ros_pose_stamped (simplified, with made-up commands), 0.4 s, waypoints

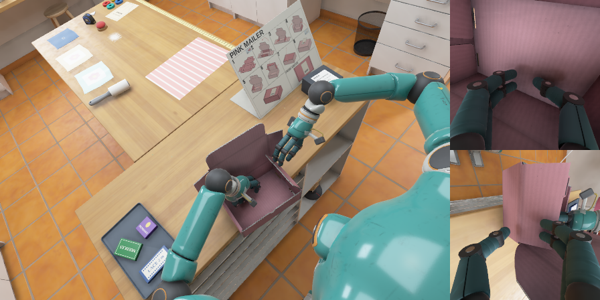R 412 -123 948, 1 66 -75, 2 75 66, 49, tips 0 -34 146, 12 33 147, -12 32 146. L 441 23 866, 0 -37 -93, 2 93 -37, 25, tips 0 21 144, 12 -21 147, -12 -21 147. Base. Camera 126 224 1697, 51 -26 -82, -66 -73 -18
right_pose: {position: {x: 0.4124, y: -0.1232, z: 0.9477}, orientation: {x: 0.010, y: 0.936, z: 0.352, w: 0.001}}
right_gripper: {position: 0.0487}
right_thumb: {thumb_x: 0.0000, thumb_y: -0.0337, thumb_z: 0.1457}
right_index: {index_x: 0.0115, index_y: 0.0325, index_z: 0.1467}
right_middle: {middle_x: -0.0115, middle_y: 0.0316, middle_z: 0.1463}
left_pose: {position: {x: 0.4407, y: 0.0228, z: 0.8660}, orientation: {x: -0.010, y: -0.982, z: 0.186, w: 0.000}}
left_gripper: {position: 0.0253}
left_thumb: {thumb_x: 0.0000, thumb_y: 0.0214, thumb_z: 0.1444}
left_index: {index_x: 0.0115, index_y: -0.0211, index_z: 0.1466}
left_middle: {middle_x: -0.0115, middle_y: -0.0209, middle_z: 0.1467}
base: {forward: 0.0000, left: 0.0000, turn_left: 0.000}

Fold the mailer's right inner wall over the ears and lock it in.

right_pose: {position: {x: 0.4166, y: -0.0994, z: 0.9214}, orientation: {x: 0.010, y: 0.940, z: 0.342, w: 0.003}}
right_gripper: {position: 0.0500}
right_thumb: {thumb_x: 0.0000, thumb_y: -0.0340, thumb_z: 0.1458}
right_index: {index_x: 0.0115, index_y: 0.0320, index_z: 0.1467}
right_middle: {middle_x: -0.0115, middle_y: 0.0334, middle_z: 0.1467}
left_pose: {position: {x: 0.4401, y: 0.0238, z: 0.8593}, orientation: {x: -0.009, y: -0.982, z: 0.187, w: 0.003}}
left_gripper: {position: 0.0363}
left_thumb: {thumb_x: 0.0000, thumb_y: 0.0322, thumb_z: 0.1483}
left_index: {index_x: 0.0115, index_y: -0.0214, index_z: 0.1464}
left_middle: {middle_x: -0.0115, middle_y: -0.0212, middle_z: 0.1468}
